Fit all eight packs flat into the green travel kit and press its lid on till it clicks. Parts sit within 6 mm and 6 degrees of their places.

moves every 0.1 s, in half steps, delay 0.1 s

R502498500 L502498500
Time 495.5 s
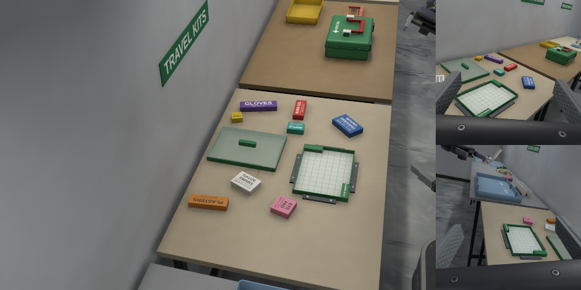C539 R656703623449507414418467547110e738651638 L618703478460507591591494540110e684640450

B504501500
B516504500
B531507500
L492504499 B544510501
B552512501
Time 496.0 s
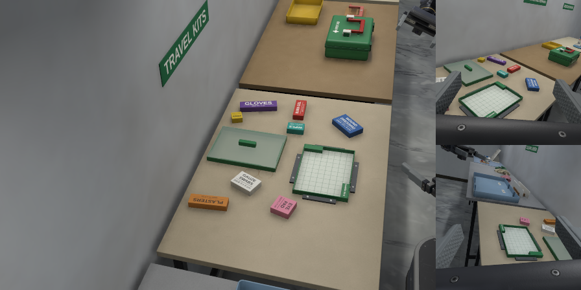C539 R648702623449507415418467547110e731651639 L609703478460507591591494541110e678639451

B556512501
B554512501
B548511501
B536508500
B523505500
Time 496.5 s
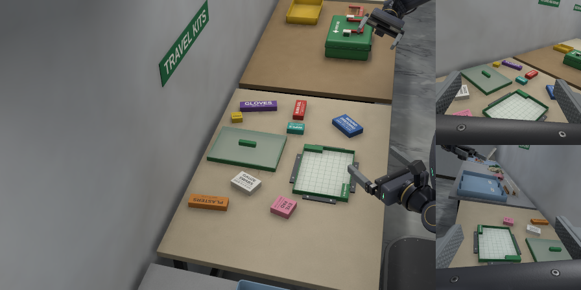C539 R620703625449507414417468546110e702651641 L581704480460507591591494541110e649640453

hold
hold
hold
hold
hold
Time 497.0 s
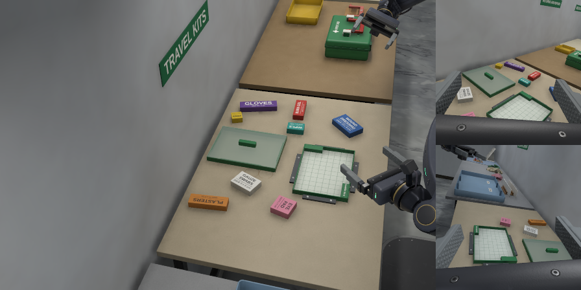C539 R615702625449507414418467546110e696650641 L577703480460507591591494541110e643639453

hold
hold
hold
R502506500e500506500 L502506500e500506500
R502520500e500522500 L502520500e500522500
R502536500e500538500 L502536500e500538500
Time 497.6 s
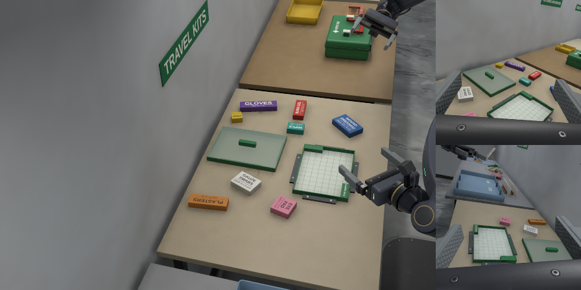C539 R615704625449507414418467546110e696651641 L576705480460507591591494541110e643640453

R502546500e500546502 L502546500e498546498
R502546498e498546502 L502546500e497544496
R502542498e500542500 L502542500e500542498
R502528500e501534496 L502530498e505536505
hold
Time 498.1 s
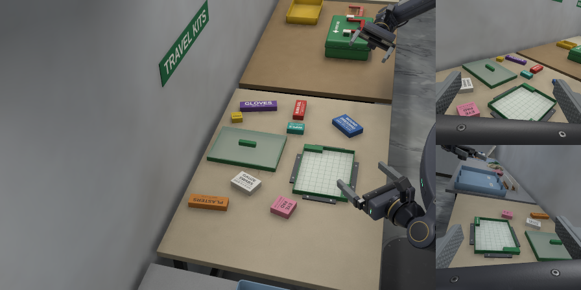C539 R615715625449507414418467546110e696662642 L576716480460507591591494541110e643651452

R502500500
hold
hold
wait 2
R500500500
R492502499500502498500
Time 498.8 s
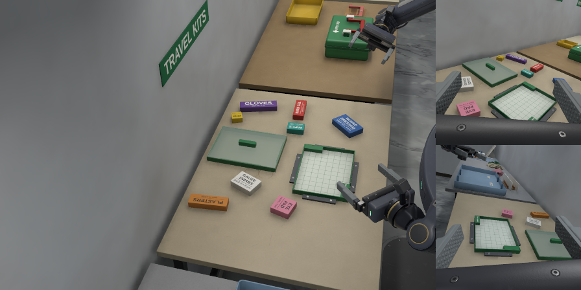C539 R615716625449507414418467546110e696665641 L576717480460507591591494541110e643653453

R482504499501504496500
R472506501501506496500
R462508503501510494500
R452510502501512492500
R441510502500514490500
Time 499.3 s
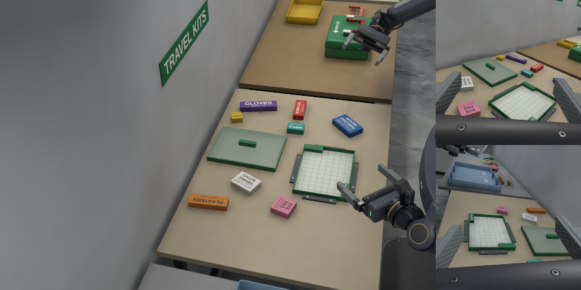C539 R608718625446509417419470550110e694666642 L576717480460507591591494541110e643653453

R433510502498516488500
R425512501498520486500e480514514
R417512501497522484500e476516514
R411510500495526485500e470514513
R406510498493528483500e464514513
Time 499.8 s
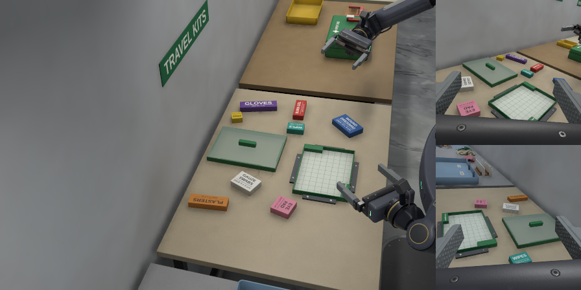C539 R589721626435515426424481563110e688669646 L576717480460507591591494541110e643654453

R402510495491530481500e459516511
R397510494488532480500e453516508
R399510490486534478500e450516507
R400512485484536478500e446516504
R401512481482538477500e441516498
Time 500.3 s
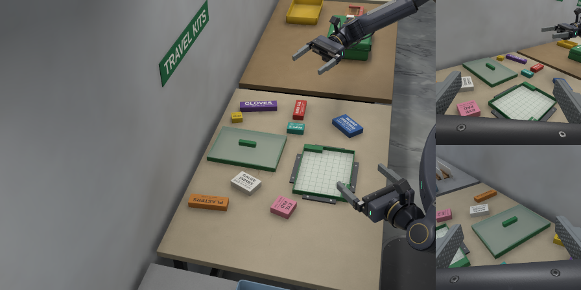C539 R561725624420522444442500582110e676674649 L576717480460507591591494541110e643653453

R404514476479538475500e438518495
R412514473479540475500e437518491
R418518464479542475500
R428520458477542476500
R441524454477542476500e430514472
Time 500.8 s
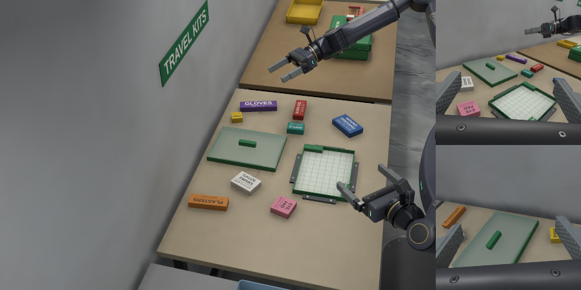C539 R536729617411533469477526594110e659678647 L576717480460507591591494541110e643653453

R452526450479544473500e431512466
R464526445479544475500e432514461
R476528445481544475500e433514457
R485526460482548477500e439514456
R492526479482554479500e443514453
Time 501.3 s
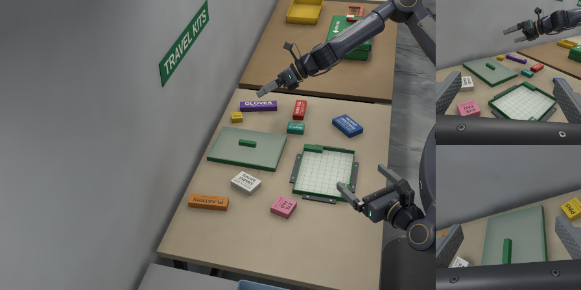C539 R523737604414551496523545586110e641682638 L576717480460507591591494541110e643653453

R500524502484558480500e450516456
R512524520489562482500e457516461
R526528546493562481500e464518470
R542536574500562478500e474518480
R557536589505558473500e480518489
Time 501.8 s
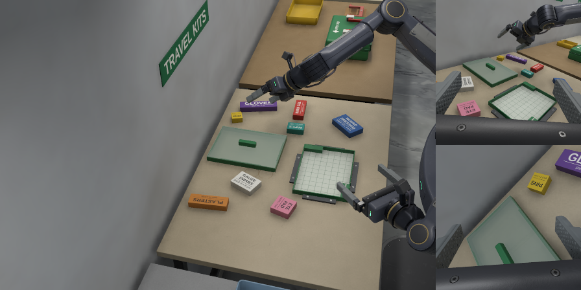C539 R524744605433567531571546554110e629686627 L576717480460507591591494541110e643653453

R566532588507556472500e485518495
R570526575508550474500e487518496
R570520563508546474500e487518496
R570514553508542474500e487516494
R566508541506538479500e489514496
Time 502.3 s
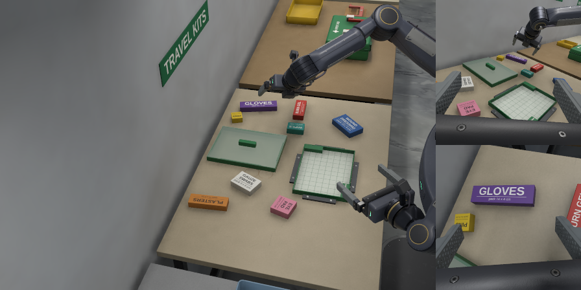C539 R541753626474576559596523513110e625690626 L576717480460507591591494541110e643653453

R560504530507534481500e489514496
R553502525507530481500e489514494
R548500518505524483500e491510495
R539498513504520487500e493510497
R532496511504516489500
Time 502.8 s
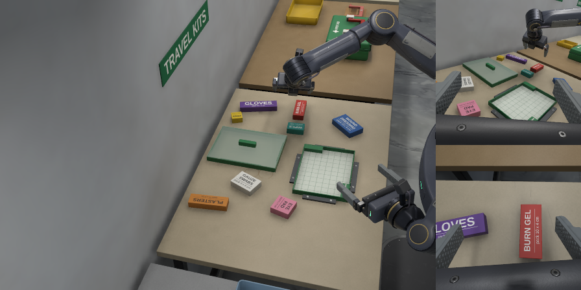C539 R555754634504575566599507486110e623693625 L576717480460507591591494541110e643653453

R523498506503510493500
R515496503501506496500
hold
hold
hold
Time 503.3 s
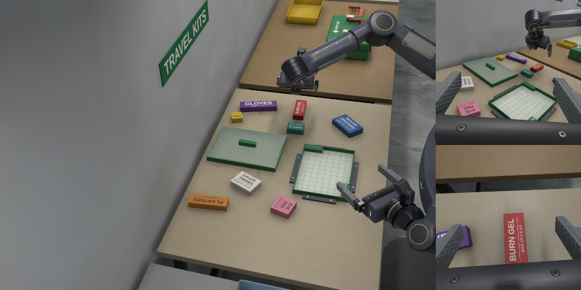C539 R561754635517572567597500476110e622694625 L576717480460507591591494541110e643653453

hold
hold
R504498501
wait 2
R504510501500502500460
R505524503500502500460
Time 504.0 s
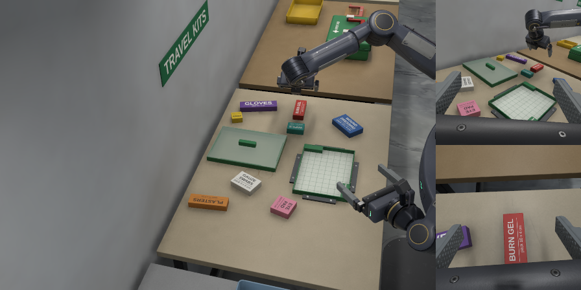C539 R561753635517572567597500476110e622694625 L576717480460507591591494541110e643653453

R505544507500500500460
R508558509500500500500
R510570510500502500500
R508566509500502502462
R505550505
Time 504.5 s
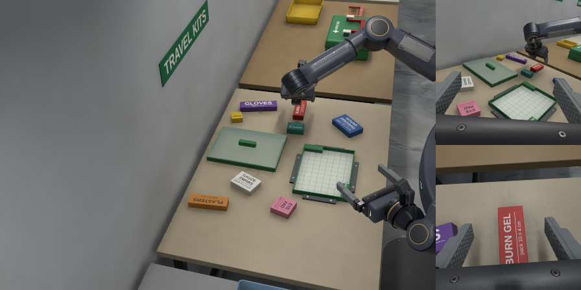C539 R563768637518572567597500474077e621699627 L576717480460507591591494541110e643653453

R504530501500500500465
R502516502
R502508502
hold
R502504500
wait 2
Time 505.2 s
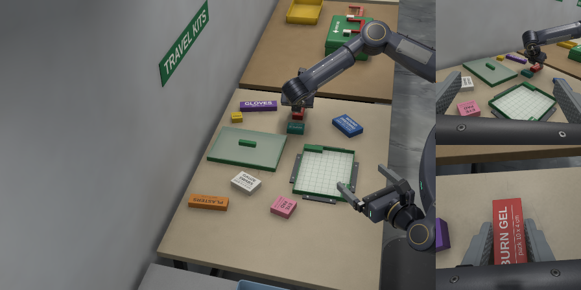C539 R563774638518572567597500474037e619703627 L576717480460507591591494541110e643653453

R502484500
R503466495498496500500 L502498502
R512450474498482500500
R520448450500466500500
R524466429500454500500e528454507
R526488416500446500500e523464506
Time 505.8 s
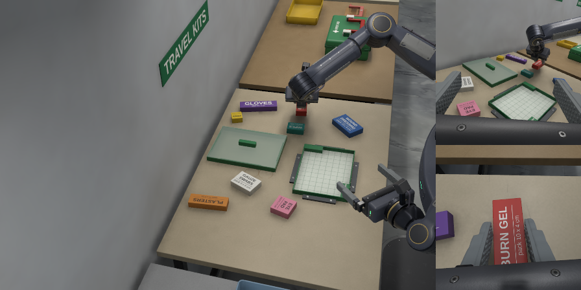C539 R565766632509572569599500487037e623695628 L576717480460507591591494541110e643653453

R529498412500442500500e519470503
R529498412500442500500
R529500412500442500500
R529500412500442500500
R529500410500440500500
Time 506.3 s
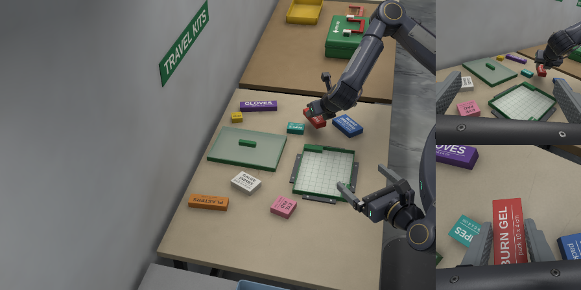C539 R572764609473572564592500539037e629686628 L576717480460507591591494541110e643653453

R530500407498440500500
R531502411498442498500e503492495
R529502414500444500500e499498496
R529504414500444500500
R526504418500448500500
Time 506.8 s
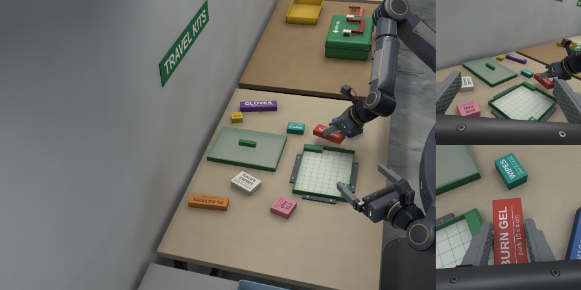C539 R579765584443572540558500581037e630683626 L576717480460507591591494541110e643653453

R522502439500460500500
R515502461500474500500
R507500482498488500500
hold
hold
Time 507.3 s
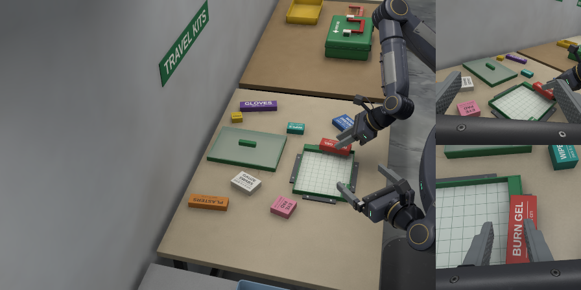C539 R584765570434572521530500595035e629682624 L576717480460507591591494541110e643653453

R505488507500508498526
R511476514499516496500
R513472518497518496500
R511474516497516496500
R508482511499512496500
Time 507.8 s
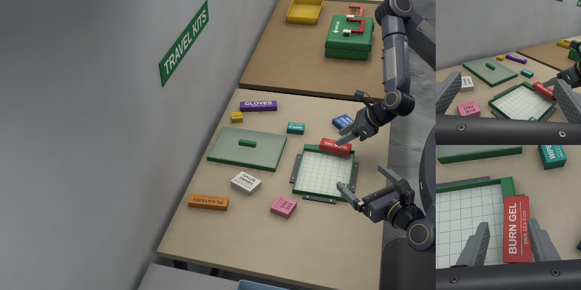C539 R585762572437573525538500593052e632679624 L576717480460507591591494541110e643653453

hold
hold
hold
hold
hold
R497508505
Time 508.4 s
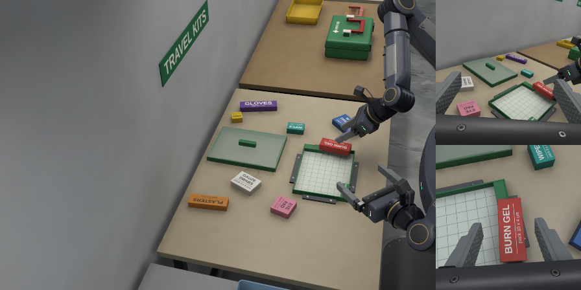C539 R586760573440575528542500591061e633677624 L576717480460507591591494541110e643653453

R489520508
R483534509
R481542509
R487538508
R497526505500500500474
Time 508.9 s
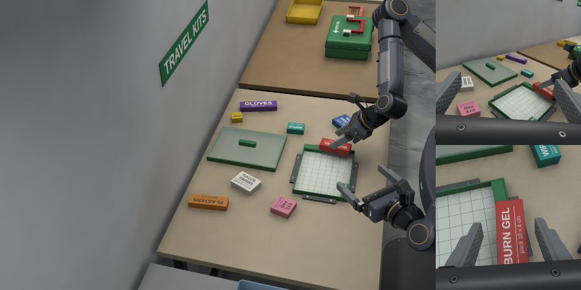C539 R582768575440575528542500591061e629682624 L576717480460507591591494541110e643653453

R502514502
R502506502
R502502502
hold
hold
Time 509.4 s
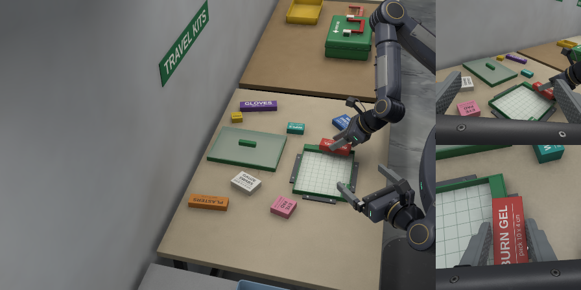C539 R582771575440575528542500591040e627685624 L576717480460507591591494541110e643653453

hold
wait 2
R502488500
R504476497500498500500
R504474487500490500500e514488508
R506480477500482500500e510494508
